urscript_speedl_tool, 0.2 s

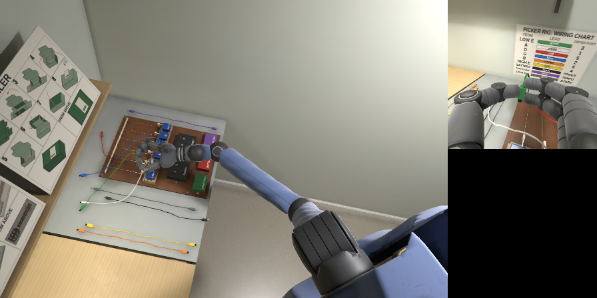R -216 1348 812, -98 21 -2, -4 -6 100, 6, tips 0 -15 158, 15 12 160, -15 13 160. Base. Camera 1557, 10 83 55, 99 -12 0

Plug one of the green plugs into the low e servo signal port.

speedl(in_tool([-0.185, 0.017, -0.140, -0.42, 0.27, -0.24]), a=5)
rq_move(255)
set_thumb([0.000, 0.000, 0.000])
set_index([0.000, 0.000, 0.000])
set_middle([0.000, 0.000, 0.000])
set_base([0.000, 0.000, 0.00])
